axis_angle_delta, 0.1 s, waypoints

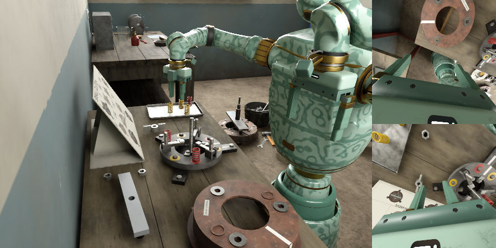R 446 -366 174, 1 0 -100, -49 87 -1, 42. L 416 267 323, 0 0 -100, 0 -100 0, 110. Base. Camera 907 631 582, -41 -80 -44, -90 45 2

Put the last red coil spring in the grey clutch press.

right position: -3.3 -4.4 0.2; rotation: -0.29 0.60 -0.75 0.8
left position: 0.0 0.0 0.0; rotation: 0.68 -0.74 -0.01 0.1
base: 0.0 0.0 0.0
